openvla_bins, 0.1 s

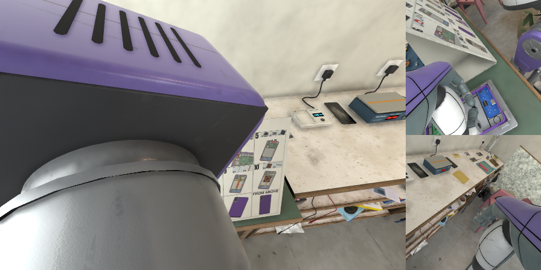R 300 71 112, 0 64 76, 94 -26 22, 96, tips 15 -12 123, 21 106 124, 4 106 125, -13 107 122. L -289 202 474, -12 69 71, -98 2 -18, 0, tips 17 -36 106, 19 -55 108, 7 -43 70, -10 -40 63. Base. Head 70 50. Camera 1397, 0 -65 -76

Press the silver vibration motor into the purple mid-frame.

128 128 128 128 128 128 255 128 128 128 128 128 128 128 128 128 128 128 128 126 134 130 127 128 129 1 128 128 128 128 128 128 128 128 128 128 128 128 128 128 128 128 128
